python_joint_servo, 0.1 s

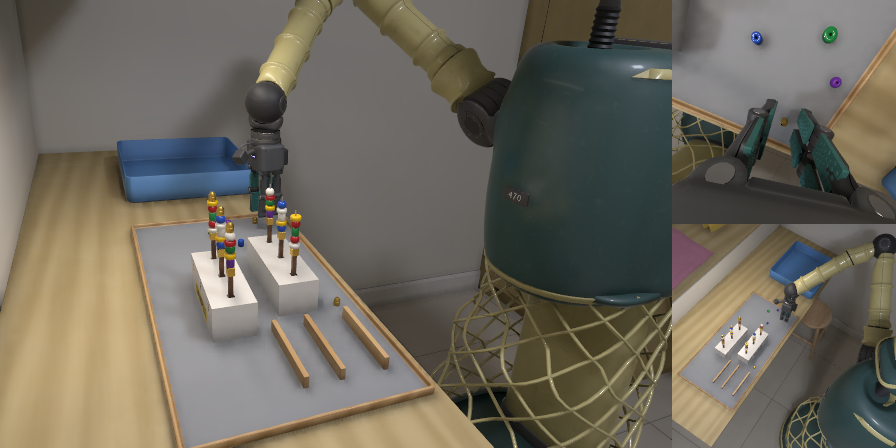R joints 154 50 9 125 -69 -53 38, 568 -382 65, 0 0 -100, 6 -100 0, 29. Torso joints 539. Camera 1023 678 499, -48 -79 -38, -87 50 6
arm.servo_j([2.682, 0.869, 0.162, 2.190, -1.205, -0.926, 0.659])
arm.gripper.move(0.029)
torso.move(0.539)

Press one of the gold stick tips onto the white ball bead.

arm.servo_j([2.682, 0.872, 0.147, 2.191, -1.219, -0.918, 0.660])
